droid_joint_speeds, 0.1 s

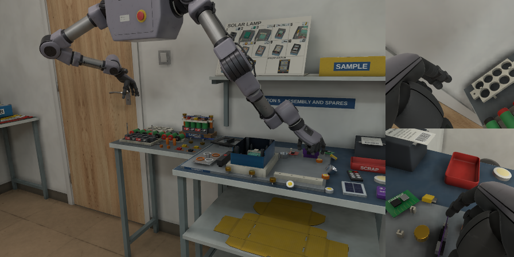R joints -26 37 65 -9 -29 132, 241 -665 48, 41 6 -91, -9 -99 -11, 53, tips 15 0 124, 25 93 125, 5 43 74, -11 40 66, -27 38 59. L joints -53 51 136 0 -46 51, 274 360 248, 0 0 -100, -100 0 0, 96, tips 15 12 123, 26 -105 124, 5 -106 125, -16 -106 122, -40 -102 103. Torso joints 639. Base. Camera -1052 -816 451, 85 48 -23, 49 -87 -3

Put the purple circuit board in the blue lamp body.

[0.00, 0.00, 0.00, 0.00, 0.00, 0.00, 0.49, 0.000, 0.025, 0.000, -0.001, -0.030, 0.000, 0.000, 0.000, 0.000, 0.000, 0.000, 0.000, 0.000, 0.000, 0.000, 0.00, 0.00, 0.00, 0.00, 0.00, 0.00, 0.00, 0.000, 0.000, 0.000, 0.000, 0.000, 0.000, 0.000, 0.000, 0.000, 0.000, 0.000, 0.000, 0.000, 0.000, 0.000, 0.000, 0.000, 0.000, 0.00]
